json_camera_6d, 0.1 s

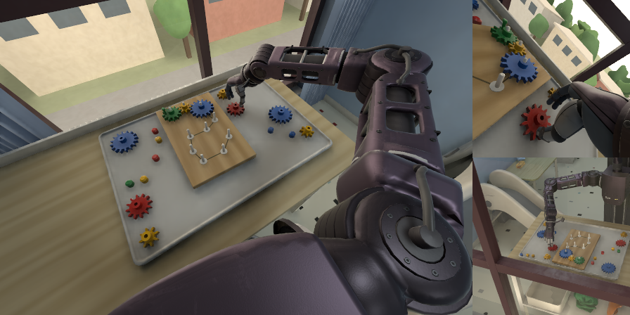R -2 -206 632, 0 52 86, -66 -64 39, 42, tips 13 12 104, 20 67 106, 5 67 105, -9 33 55, -18 33 50. Base. Camera 492, 0 -52 -86
{"arm": {"position": [-0.002, -0.206, 0.632], "rotation": [-0.750, 0.565, -0.343, -0.661, -0.643, 0.387], "gripper": 0.042, "thumb": [0.013, 0.012, 0.104], "index": [0.020, 0.067, 0.106], "middle": [0.005, 0.067, 0.105], "ring": [-0.009, 0.033, 0.055], "little": [-0.018, 0.033, 0.050]}, "base": [0.000, 0.000, 0.000]}

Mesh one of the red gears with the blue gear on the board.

{"arm": {"position": [-0.003, -0.204, 0.635], "rotation": [-0.745, 0.573, -0.343, -0.667, -0.641, 0.379], "gripper": 0.036, "thumb": [0.013, 0.017, 0.104], "index": [0.020, 0.062, 0.106], "middle": [0.005, 0.062, 0.105], "ring": [-0.009, 0.034, 0.056], "little": [-0.018, 0.033, 0.050]}, "base": [0.000, 0.000, 0.000]}
